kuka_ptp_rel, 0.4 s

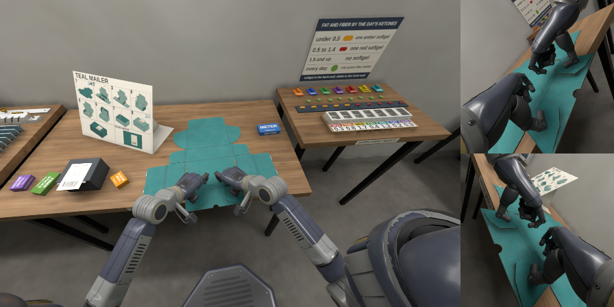R joints 91 16 -113 108 31 -48 -19, 441 -46 15, 24 20 -95, 73 61 31, 27, tips 16 17 107, 16 77 107, 6 43 75, -10 40 66, -21 39 60. L joints 91 17 -114 108 29 -47 -17, 441 47 15, 24 -19 -95, -73 61 -31, 28, tips 16 -17 107, 16 -77 107, 6 -43 75, -10 -40 66, -22 -39 59. Torso joints 566. Base. Head -9 50. Camera 106 -12 623, 63 -10 -77, -16 -99 0

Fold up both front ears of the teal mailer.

R: PTP_REL {A1 -12.78, A2 0.57, A3 18.88, A4 4.68, A5 5.46, A6 -13.84, A7 -3.44}
R: GRIP(29.1)
L: PTP_REL {A1 -12.95, A2 0.73, A3 19.25, A4 4.57, A5 6.72, A6 -13.84, A7 -4.50}
L: GRIP(29.4)
L: SET_thumb({thumb_x -0.9, thumb_y 0.2, thumb_z -0.1})
